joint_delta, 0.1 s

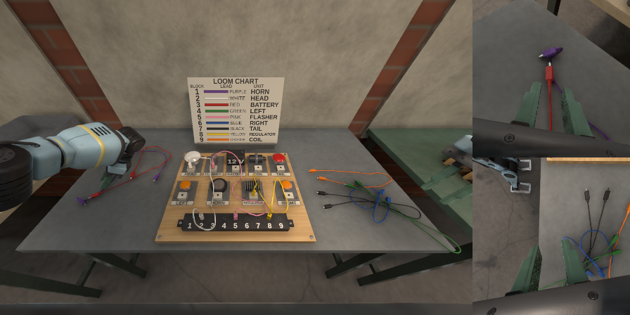R joints 140 87 -105 104 111 -99 95, 384 -462 233, -8 28 -96, 97 26 0, 28. L joints 112 34 -123 54 79 -98 -39, 545 501 57, -36 63 -69, 87 49 0, 28. Torso joints 430. Base. Head 0 45. Camera 183 0 543, 71 0 -70, 0 -100 0

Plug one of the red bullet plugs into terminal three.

R500500500500500500501500 L492495496483499493504495 B500500500
